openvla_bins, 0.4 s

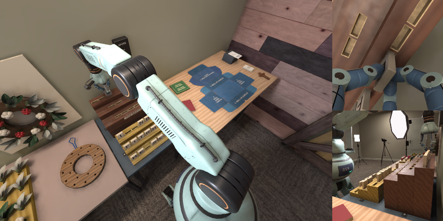R -354 -121 766, -4 54 84, -63 -67 39, 5, tips 0 -14 145, 5 7 143, -6 7 144. Base. Camera 790, 0 -59 -80

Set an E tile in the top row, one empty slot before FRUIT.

127 130 133 128 128 128 38 128 126 129 130 129 130 126 129 130 128 128 128
